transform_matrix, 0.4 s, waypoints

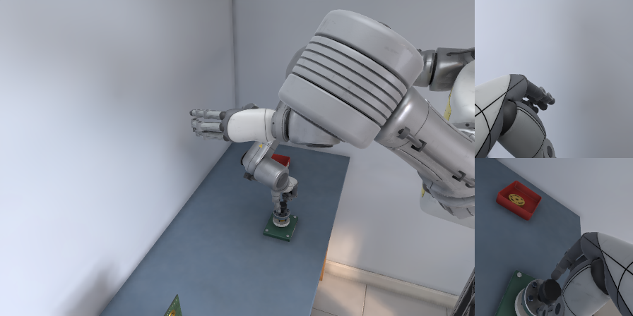R 520 -15 109, 0 -1 -100, 2 -100 1, 25, tips 14 22 134, 16 79 135, 7 47 80, -11 43 71. L 550 254 570, 85 -47 -24, -49 -87 -4, 104, tips 9 10 133, 25 -112 135, 7 -113 135, -11 -113 131. Base. Camera 118 831 936, 47 -68 -56, -84 -55 -3
right matrix: 1.000 0.018 -0.004 0.520 0.018 -1.000 -0.006 -0.015 -0.004 0.006 -1.000 0.109; gripper: 0.025; thumb: 0.014 0.022 0.134; index: 0.016 0.079 0.135; middle: 0.007 0.047 0.080; ring: -0.011 0.043 0.071
left matrix: 0.195 -0.489 0.850 0.550 -0.153 -0.871 -0.466 0.254 0.969 -0.039 -0.245 0.570; gripper: 0.104; thumb: 0.009 0.010 0.133; index: 0.025 -0.112 0.135; middle: 0.007 -0.113 0.135; ring: -0.011 -0.113 0.131
base: 0.000 0.000 0.000

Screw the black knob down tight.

right matrix: 1.000 0.016 -0.003 0.520 0.016 -1.000 -0.006 -0.015 -0.003 0.006 -1.000 0.109; gripper: 0.015; thumb: 0.015 0.029 0.134; index: 0.016 0.072 0.135
left matrix: 0.196 -0.489 0.850 0.550 -0.154 -0.871 -0.466 0.254 0.968 -0.039 -0.246 0.570
